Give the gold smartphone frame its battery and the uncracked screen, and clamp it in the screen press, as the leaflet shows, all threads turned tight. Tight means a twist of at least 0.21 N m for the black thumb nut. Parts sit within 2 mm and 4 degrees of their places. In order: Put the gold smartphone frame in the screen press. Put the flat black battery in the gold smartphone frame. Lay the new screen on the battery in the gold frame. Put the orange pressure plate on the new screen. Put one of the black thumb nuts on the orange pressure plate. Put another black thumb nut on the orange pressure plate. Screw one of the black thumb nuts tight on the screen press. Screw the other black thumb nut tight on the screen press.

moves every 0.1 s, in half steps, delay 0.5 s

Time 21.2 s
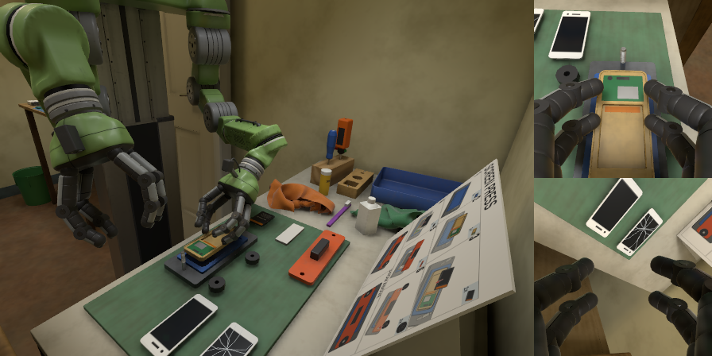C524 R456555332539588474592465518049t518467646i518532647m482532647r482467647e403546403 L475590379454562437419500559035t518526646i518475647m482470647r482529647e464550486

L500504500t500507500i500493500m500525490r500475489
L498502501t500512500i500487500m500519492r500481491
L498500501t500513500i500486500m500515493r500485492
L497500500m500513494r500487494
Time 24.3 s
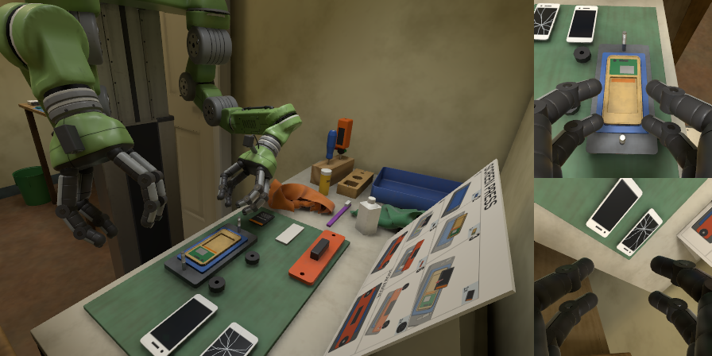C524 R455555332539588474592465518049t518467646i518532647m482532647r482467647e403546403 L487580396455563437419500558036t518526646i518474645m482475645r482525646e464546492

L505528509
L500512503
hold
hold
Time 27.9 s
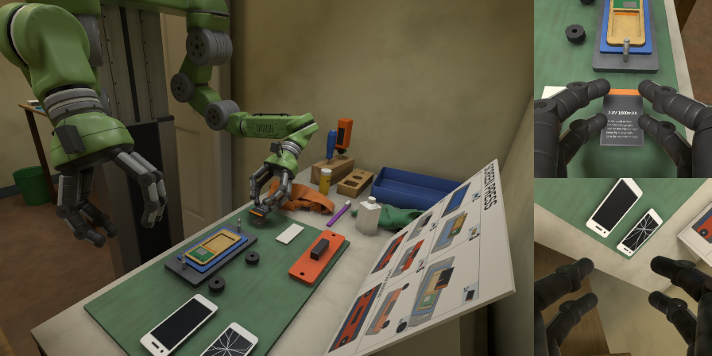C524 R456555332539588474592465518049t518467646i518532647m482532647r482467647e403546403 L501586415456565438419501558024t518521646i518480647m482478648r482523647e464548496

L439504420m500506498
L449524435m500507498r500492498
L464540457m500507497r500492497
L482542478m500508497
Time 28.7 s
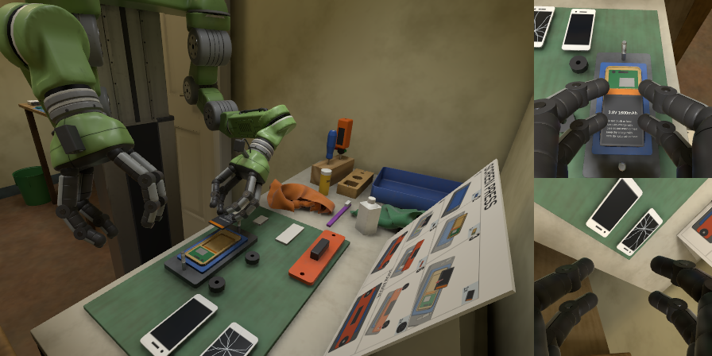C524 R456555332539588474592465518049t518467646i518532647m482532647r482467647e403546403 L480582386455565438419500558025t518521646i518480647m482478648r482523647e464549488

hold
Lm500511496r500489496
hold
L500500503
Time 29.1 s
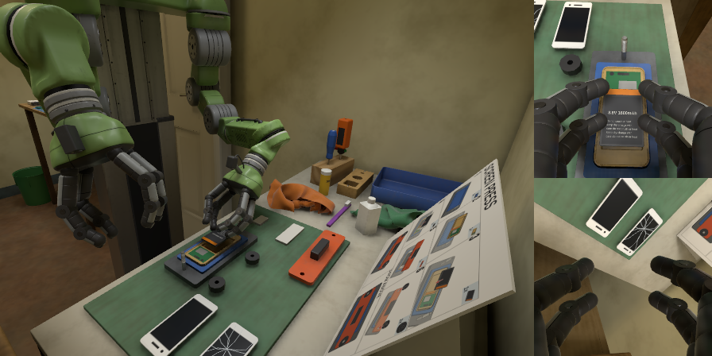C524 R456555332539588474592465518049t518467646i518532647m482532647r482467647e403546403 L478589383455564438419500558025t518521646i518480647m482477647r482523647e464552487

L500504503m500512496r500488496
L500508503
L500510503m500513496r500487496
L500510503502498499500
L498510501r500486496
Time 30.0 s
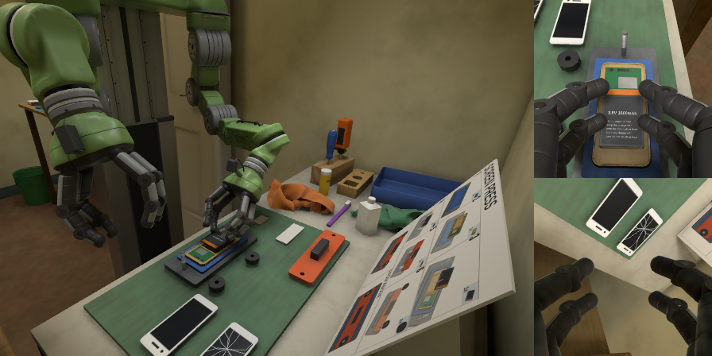C524 R456555332539588474592465518049t518467646i518532647m482532647r482467647e403546403 L478591383455564438419500558025t518521646i518480647m482477647r482523647e464552487

L497502500t500512500i500488500m500500497r500500497
L497500500m500498497r500502497
L499500498m500496499r500504499
L500498500m500495500r500505500
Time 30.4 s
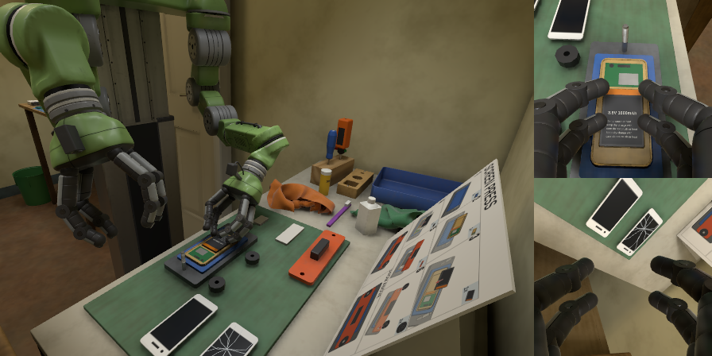C524 R456555332539588474592465518049t518467646i518532647m482532647r482467647e403546403 L478593383456565438418500558026t518521646i518479647m482477647r482523647e464553487

L500496503m500492502r500507502
L500496503m500493502r500507502
L500496503m500494502r500505502
L498496501m500495502r500505502
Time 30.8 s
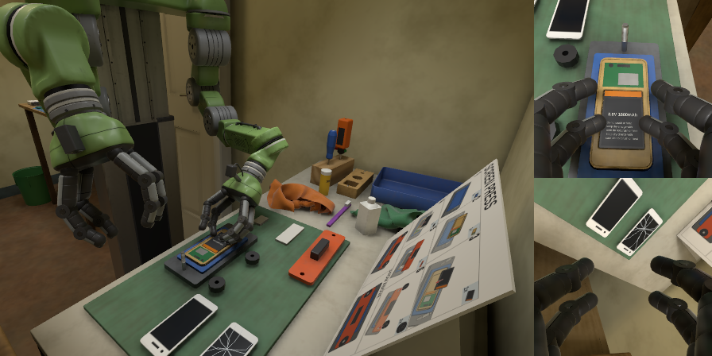C524 R455555332539588474592465518049t518467646i518532647m482532647r482467647e403546403 L477594383456565438418500558049t518533646i518468647m482476644r482524644e464553487

L498494501m500498501r500502501
hold
hold
Lm500501500
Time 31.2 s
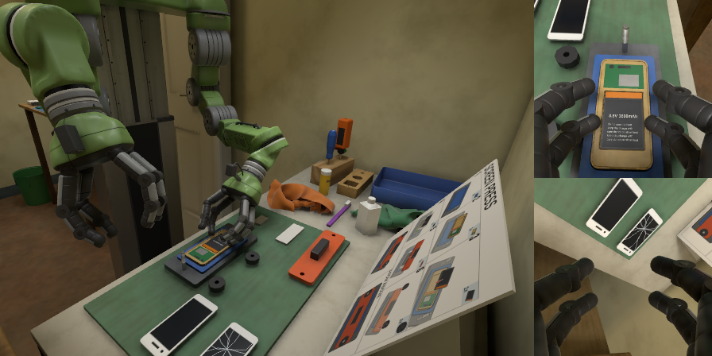C524 R455555332539588474592465518049t518467646i518532647m482532647r482467647e403546403 L477593383456565438418500558050t518533646i518467647m482469646r482530646e464553487

hold
L500498503e502486499
L500488503e502484499
L498474501t500498501i500501500m500502500r500498500e502486496
L498454494t500497500i500506499m500506499r500494499e505488491
L496438480t500498500i500501500m500501500r500498500
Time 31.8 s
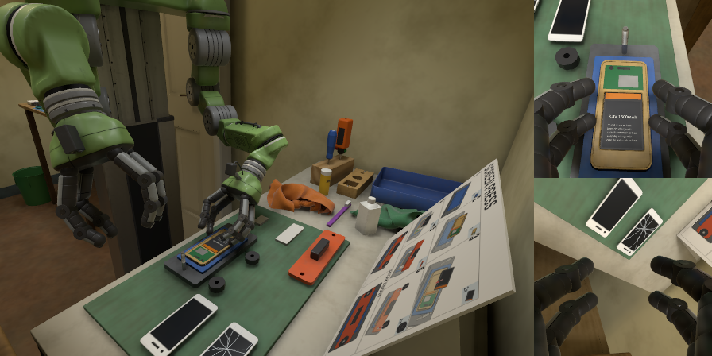C524 R455555332539588474592465518049t518467646i518532647m482532647r482467647e403546403 L477592383456565438418500558050t518533646i518467647m482467647r482534647e464553487

L492448450
L488470419498502501500
L486486405m500499500r500501500
L487494402498500501500
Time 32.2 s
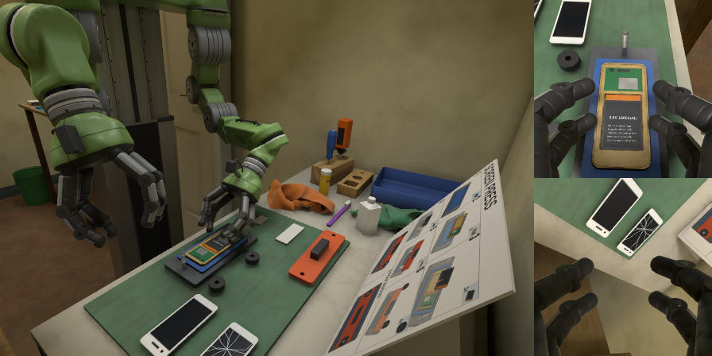C524 R455555332539588474592465518049t518467646i518532647m482532647r482467647e403545404 L477589382456565438418500558049t518532647i518468647m482468647r482533647e464550487

L484496402
L485498403497500500500
L485500403
L486506408
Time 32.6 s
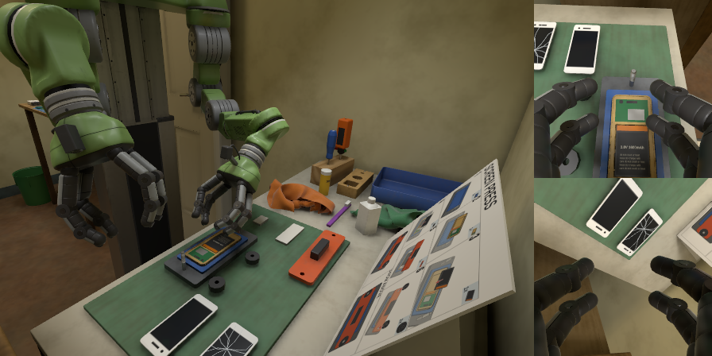C524 R455555332539588474592465518049t518467646i518532647m482532647r482467647e403545404 L476580372455565438419500558046t518531647i518469647m482469647r482531647e467547478

L487522425497498500500
L492538450
L497540477
L501530494
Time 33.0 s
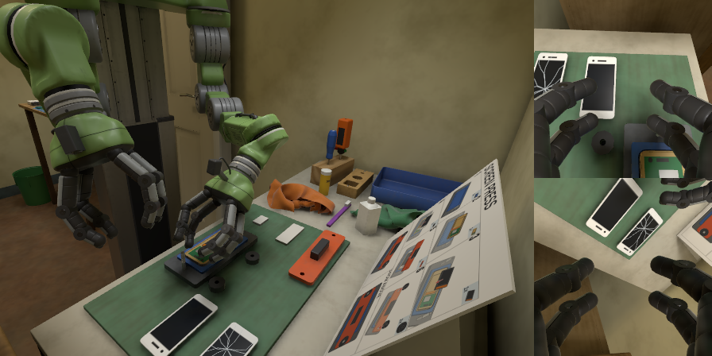C524 R456555332539588474592465518049t518467646i518532647m482532647r482467647e403545404 L473580351454564438419499559046t518531646i518469647m482469647r482531647e472542461

hold
L501504504
L500500503
hold
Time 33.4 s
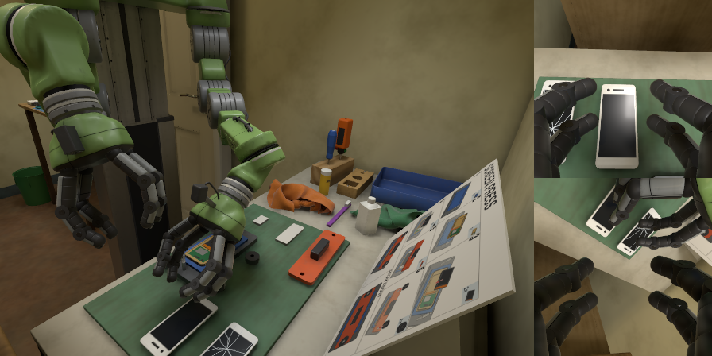C524 R455555331539588474592465518049t518467646i518532647m482532647r482467647e403545404 L470584334454563438419499559046t518531646i518469647m482469647r482532647e474537446

L500500503
L500504503497500500500
L500510503496500501500
L500518503497500503500
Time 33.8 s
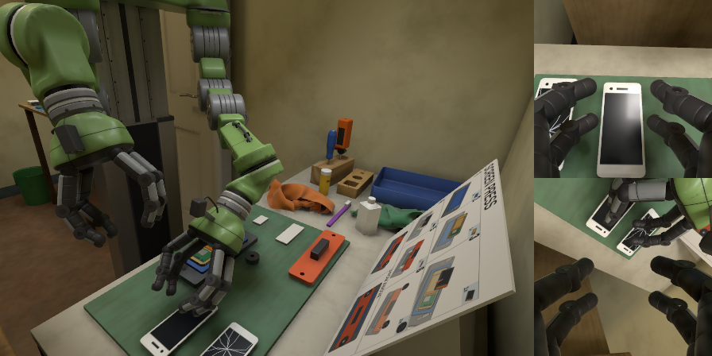C524 R455555332539588474592465518049t518467646i518532647m482532647r482467647e403545404 L470588333454563438419499559046t518531646i518469647m482469647r482531647e474538445

L500524503497500503500
L500526503497498503500
L500524503
L500518503
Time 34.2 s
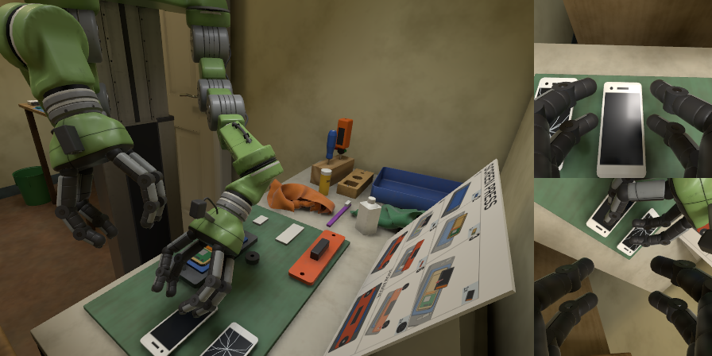C524 R455555332539588474592465518049t518467646i518532647m482532647r482467647e403545404 L470589333454563437419500559046t518531646i518469647m482469647r482531647e474539445

L500512503
hold
Lt500497500i500503500m500503500r500497500
L500498503503500497500t500495500i500505500m500505500r500499500
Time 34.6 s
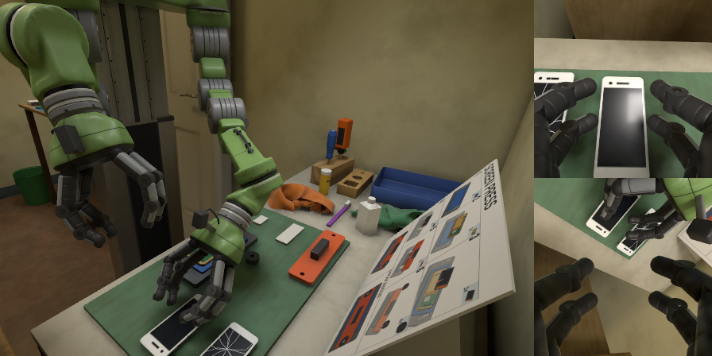C524 R455555332539588474592465518049t518467646i518532647m482532647r482467647e403545404 L470594333453561436419500558046t518531646i518469647m482469647r482531647e474541445

L498498501505500496500i500505500m500505500
Lt500499499i500503499m500503499r500496499
L500500503502500499500t500495499i500508498m500508498r500489498
Lt500492498i500512497m500513497r500485497
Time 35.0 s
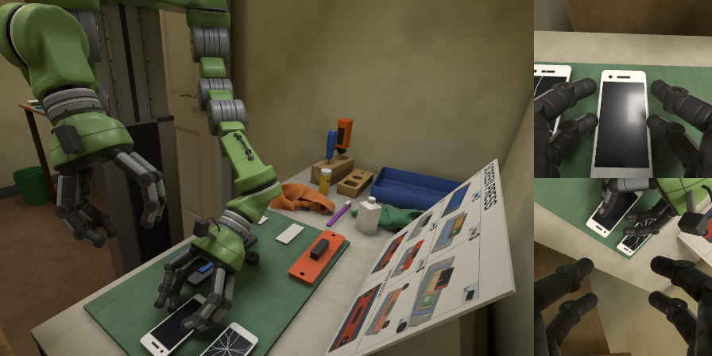C524 R455555332539588474592465518049t518467646i518532647m482532647r482467647e403545404 L470597333454560435419500558046t518531646i518469647m482469647r482532647e474541445

Lt500492498i500512497m500513497r500485497
Lt500494498m500514496r500484496
L500498503t500505502i500492502m500503500r500497500
L500496503i500490503r500496500
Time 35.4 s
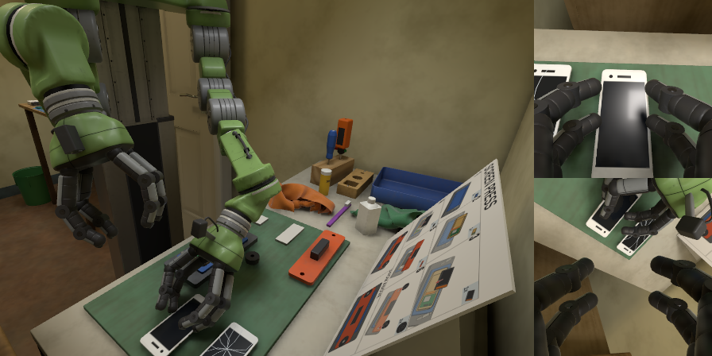C524 R455555332539588474592465518049t518467646i518532647m482532647r482467647e403545404 L470597333455563437419500558037t518527646i518474646m482472647r482530647e474540444

L500492503
L500484503m500504500r500495499
L498476504m500505500r500495499
L498470504r500494499
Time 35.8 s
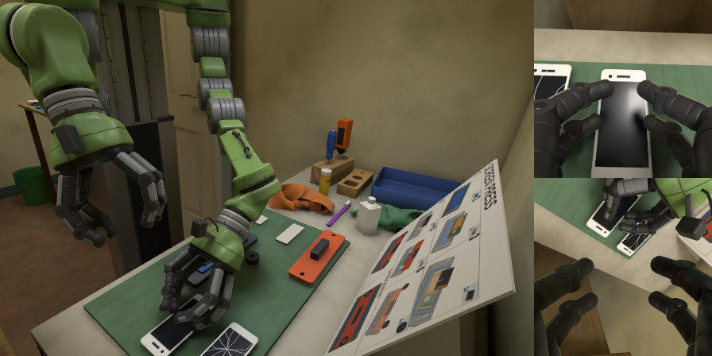C524 R455555332539588474592465518049t518467646i518532647m482532647r482467647e403545404 L470597333455563437419500558017t518518644i518486643m482473646r482528647e474540444

L498462504m500506499r500494499
L500440513r500493499
L503428532m500507498
L508442566
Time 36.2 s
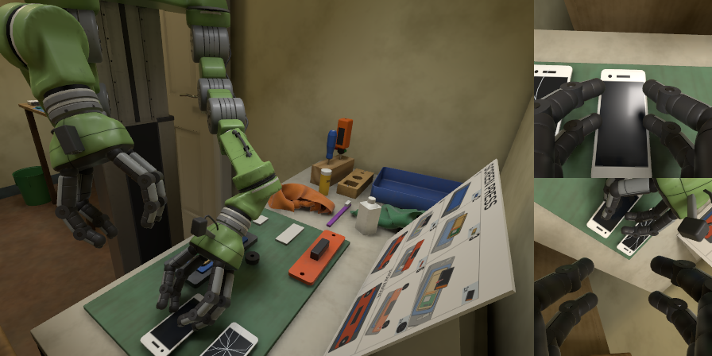C524 R456555331539588474592465518049t518467646i518532647m482532647r482467647e403545404 L470596333455563437419500558033t518525647i518476646m482472647r482528647e474540444

L511470598m500508498r500492498
L513490614m500508498
L513496616m500509497
L512500615r500491497
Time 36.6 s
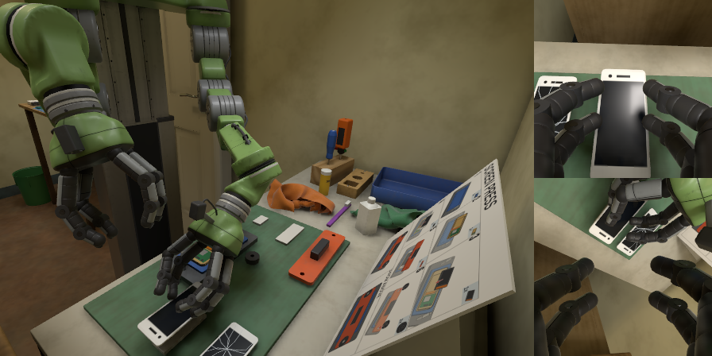C524 R455555331539588474592465518049t518467646i518532647m482532647r482467647e403545404 L470585334455563437418500558033t518525647i518475646m482472648r482527647e473538448

L510504613m500510497r500490497
L510520600
L508534579m500511497r500489497
L505540547
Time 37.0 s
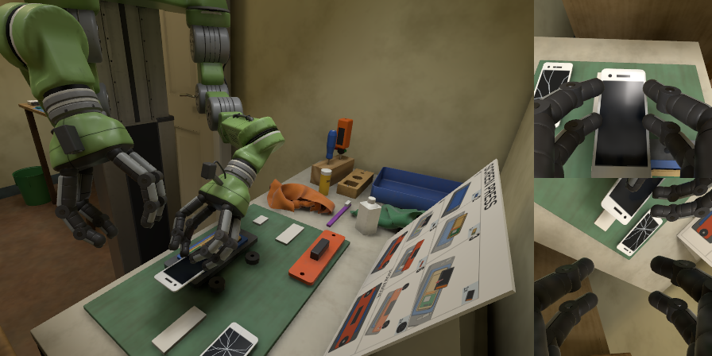C524 R455555332539588474592465518049t518467646i518532647m482532647r482467647e403545404 L473580354456563436418500557033t518525647i518475646m482472647r482527648e470544468

L501536520r500488496
L499522506m500512497
Lr500487496
Lm500513496
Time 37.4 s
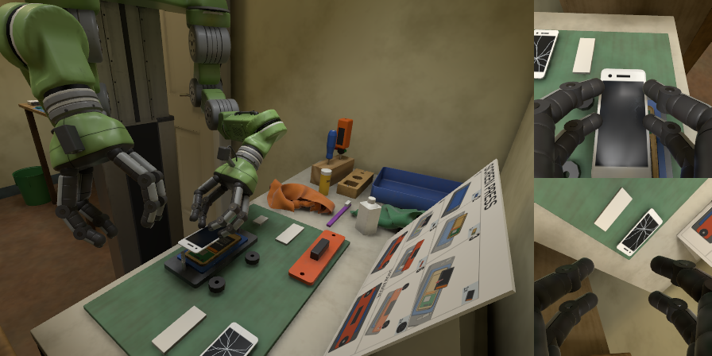C524 R455555332539588474592465518049t518467646i518532647m482532647r482467647e403545404 L475582376456563436418500557033t518525647i518475646m482473647r482528647e465548484

Lr500486496
Lm500514496
Lr500485496
Lm500515496
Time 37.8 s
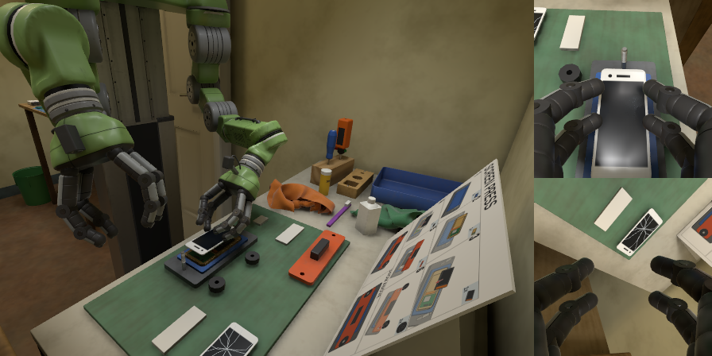C524 R456555332539588474592465518049t518467646i518532647m482532647r482467647e403545404 L476588380455563437419500558033t518525647i518475646m482472647r482528647e464550486

L498502501r500484496
L498506501502500499500m500516495
L498512501r500483495
L498514504503500497500m500517495
L498514504
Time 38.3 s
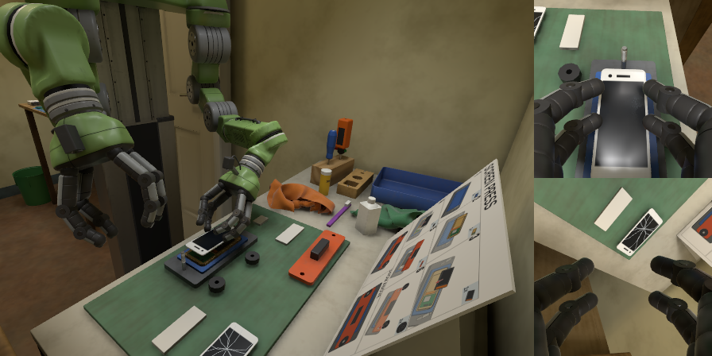C524 R456555332539588474592465518049t518467646i518532647m482532647r482467647e403545404 L476588380455563437419500558033t518525647i518475646m482472647r482528647e464550486

L500510503m500518495r500482495
L500508503
L500506503m500519494r500481494
L498504501t500506500i500494500m500513495r500487495
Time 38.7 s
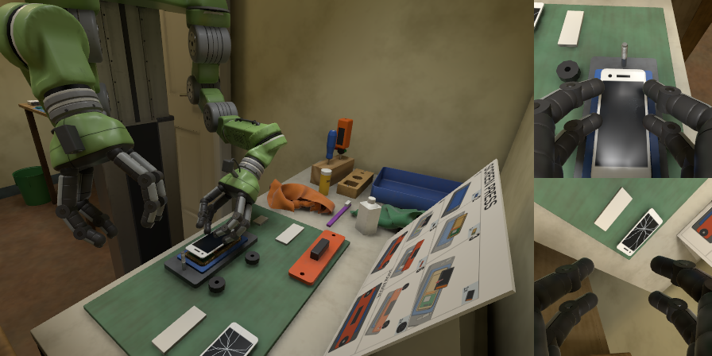C524 R455555332539588474592465518049t518467646i518532647m482532647r482467647e403545404 L475591380455564438419500558033t518525647i518475646m482472647r482528647e464550486

L497502500t500512500i500488500m500506496r500494496
L497502500t500512500i500487500m500503497r500497497
L497502500i500491500m500501498r500499498
Lm500500499r500501499
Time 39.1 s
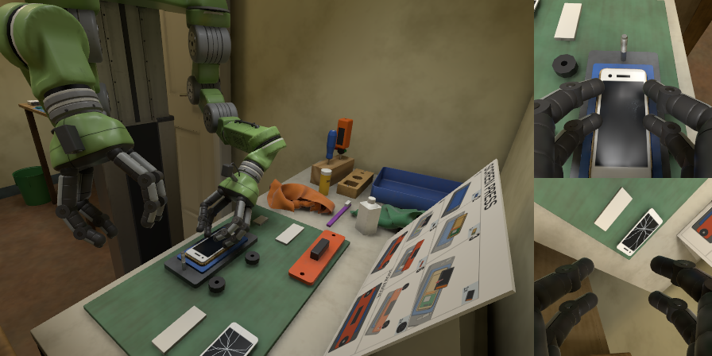C524 R455555332539588474592465518049t518467646i518532647m482532647r482467647e403545404 L475593380456565438419500558033t518525647i518475646m482472647r482528647e464550486

Lm500498500r500503500
L498498501m500496500r500505500
Lm500495501r500506501
Lm500493501r500508502
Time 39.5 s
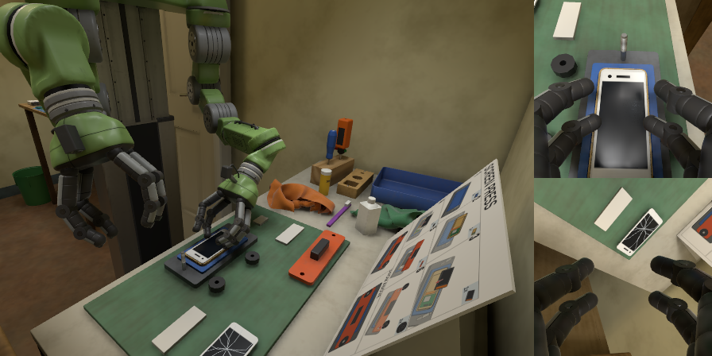C524 R455555332539588474592465518049t518467646i518532647m482532647r482467647e403545404 L475593380456565438419500558055t518536647i518465646m482472645r482528645e464551485

L501498502m500492502r500506502
Lm500491502
hold
Lm500498500r500501500
R502502506500496503500t500505500i500494500m500494500r500506500 L498490501r500501500
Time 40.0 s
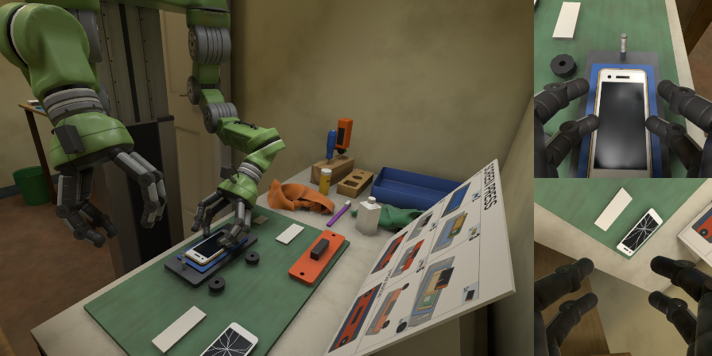C524 R455555332539588474592465518049t518467646i518532647m482532647r482467647e403545404 L475593380456565438419500558059t518538647i518462646m482470645r482532645e464551485

R509506511501492504500t500511500i500490500m500490500r500511500 L498478501m500501500
R518514519502484509500t500507499i500489498m500489498r500512498 L505458503t500494500i500505500m500505500r500494500
R528524524501476514500t500501500i500499500m500499500r500501500 L518436503t500489500i500511500m500511500r500488500
R535532530502470519500t500502500i500497500m500497500r500502500 L545438502t500488500i500512500m500512500r500488500
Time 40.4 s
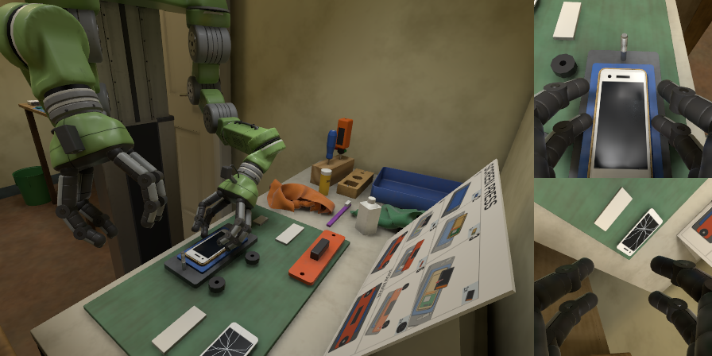C524 R456555332539588474592465518049t518467646i518532647m482532647r482467647e403545404 L475593380456565438419500558059t518538647i518462646m482462647r482537647e464551485

R537534532504468520500t500509498i500488497m500488497r500512497 L578462500498500501500t500498500i500504500m500504500r500497500
R537532532504466520500t500522492i500470487m500470487r500531487 L604484500497498503500t500494498i500509498m500509498r500491498
R538532533504466520500t500501501i500500501m500500501r500500501 L612494501497498503500t500498500i500503500m500503500r500498500
R538534533504466520500t500494503 L611498502t500495499i500505499m500505499r500495499
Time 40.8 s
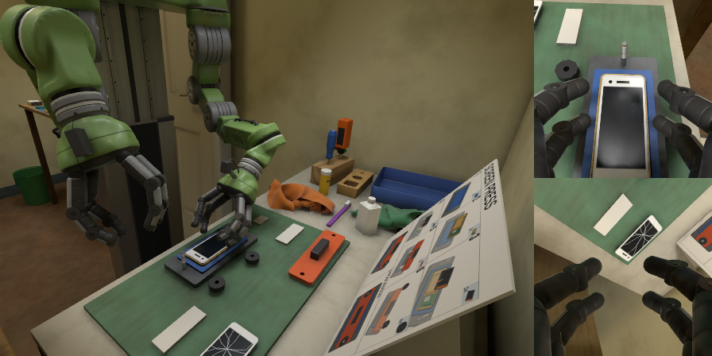C524 R457557333537590477592468524033t518475646i518525646m482525646r482475646e404544404 L475589380456565438419500558058t518537647i518463646m482462646r482537647e464549485

R536534535504468520500i500517507m500515506 L608498502497498500500t500500501i500499501m500500501r500501501
R535532533502468519500 L608498502497498500500
R535532533502468519500 L609498503497498500500
R537536532502466519500r500499500 L603506503497498500500
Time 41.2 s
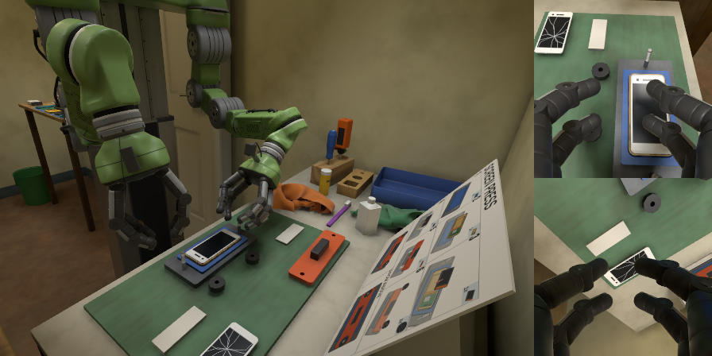C524 R465564340528595487588480544012t518484644i518512643m482512643r482487643e408541403 L490580379455564437418500558039t518528646i518473646m482472646r482527646e472545480

R537542532502468519500 L589520501498498501500
R530554527503474516500 L562530500
R519566520503482510500 L530532501
R507564512501490504500 L504526502
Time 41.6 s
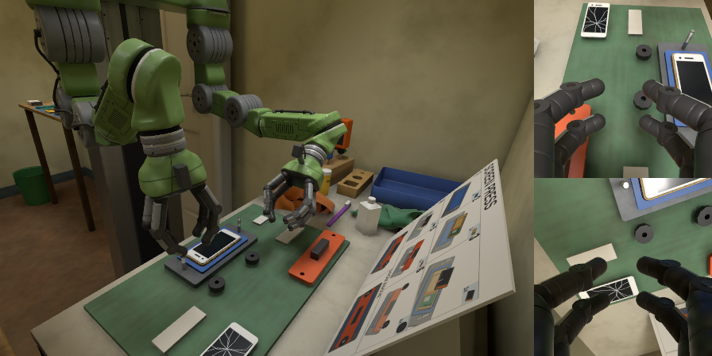C524 R474573348514599496575492566027t518478647i518521647m482521646r482479647e416538402 L517580379454561436418500557033t518525647i518475646m482475646r482525647e491539471

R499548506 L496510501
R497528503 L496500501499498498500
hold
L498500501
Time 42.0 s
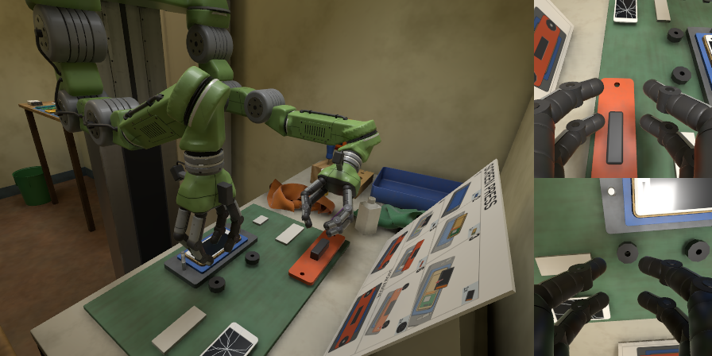C524 R480582353502600499561499579027t518478647i518522647m482522646r482478647e421537402 L533583379454560435418499557034t518525647i518475647m482475647r482525647e501536467

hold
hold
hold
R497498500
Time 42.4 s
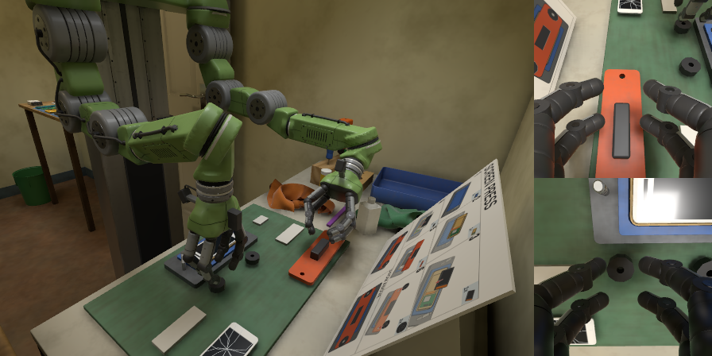C524 R481593354500600500557500582027t518478647i518522647m482522646r482478647e422543402 L534587379455560434417500556034t518525647i518475647m482475647r482525647e502537467

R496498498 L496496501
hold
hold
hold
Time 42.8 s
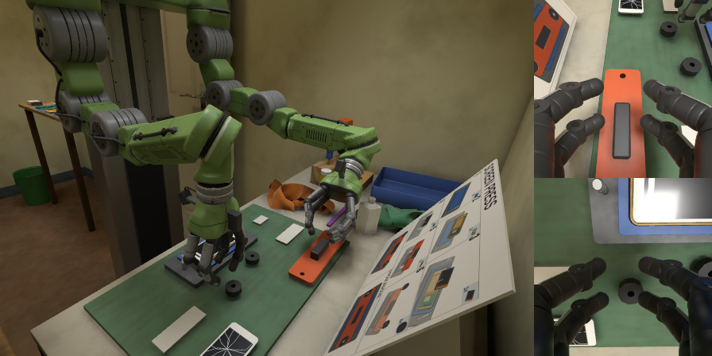C524 R481593354500600500557500582027t518478647i518522647m482522647r482478647e422543402 L534587379455560434417500556034t518525647i518475647m482475647r482525647e502537467

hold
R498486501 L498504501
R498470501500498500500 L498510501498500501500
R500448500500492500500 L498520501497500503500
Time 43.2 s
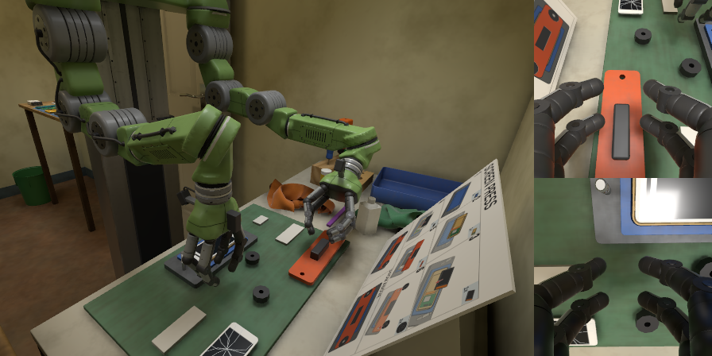C524 R481593354500600500557500582027t518478647i518522647m482522646r482478647e422543402 L534587379455560434417500556034t518525647i518475647m482475647r482525647e501537467

R503436500500484500500 L498526501496500501500
R509448498500474500500 L498526501496500501500
R512472498500466500500 L500522503
R512490498500464500500 L500518503
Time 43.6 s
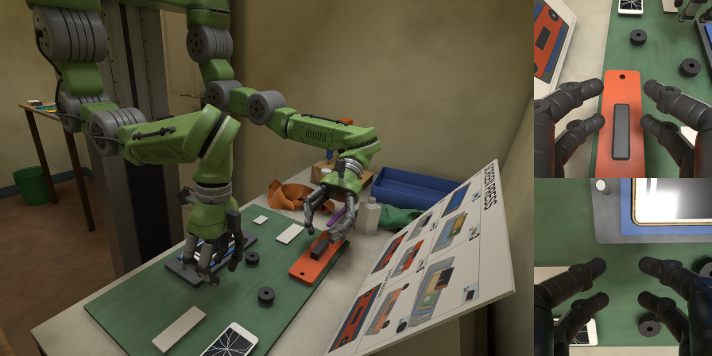C524 R481591354500600500557500582027t518478647i518522647m482522646r482478647e422541402 L534587379455560434417500556034t518525647i518475647m482475647r482525647e502538467

R512496498500462500500 L498514501t500497500i500503500m500503500r500497500
R512498498500462500500 L497506500503500497500t500491500i500508500m500508500r500491500
R512498498500462500500 L496500501506500495500t500488500i500512500m500512500r500488500
R512498498500462500500 Lt500498499i500502499m500502499r500497499
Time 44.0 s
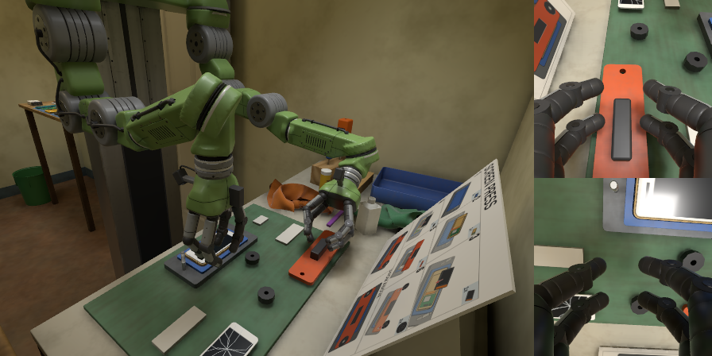C524 R482581353500600500545500589027t518478647i518522647m482522646r482478647e424535401 L534593379454557432417500556034t518525647i518475647m482475647r482525647e503539467

R510500500500462500500 Lt500493498i500510497m500510497r500490497
R512500498499462498500 Lt500489495i500516493m500517493r500483493
R512500498499462498500 Lt500484494i500522491m500524490r500477490
R512498498500464500500 Lt500489495
